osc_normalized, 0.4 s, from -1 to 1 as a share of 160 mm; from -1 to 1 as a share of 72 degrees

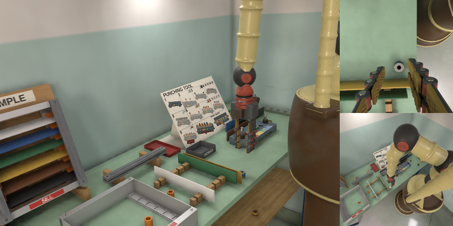R 229 280 949, 0 -1 -100, -94 -35 0, 42. Base. Camera -640 997 1483, 86 -40 -33, -44 -89 -7

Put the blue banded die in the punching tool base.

[-0.058, 0.072, -0.174, 0.000, 0.000, 0.000, 0.36, 0.000, 0.000, 0.000]
